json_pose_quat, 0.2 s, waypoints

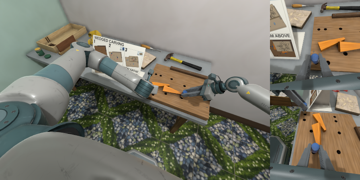R 629 -103 92, 9 64 -77, 99 -14 0, 27. L 575 140 92, 63 10 -77, 16 -99 0, 27. Base. Camera 124 29 685, 54 24 -81, 41 -91 0
{"right": {"position": [0.629, -0.103, 0.092], "rotation": [0.226, -0.709, -0.616, -0.257], "gripper": 0.027}, "left": {"position": [0.575, 0.140, 0.092], "rotation": [0.028, -0.937, -0.076, -0.340], "gripper": 0.027}, "base": [0.000, 0.000, 0.000]}

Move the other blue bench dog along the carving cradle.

{"right": {"rotation": [0.223, -0.709, -0.616, -0.261], "gripper": 0.000}, "left": {"position": [0.659, 0.120, 0.130], "rotation": [0.028, -0.937, -0.077, -0.341], "gripper": 0.000}}
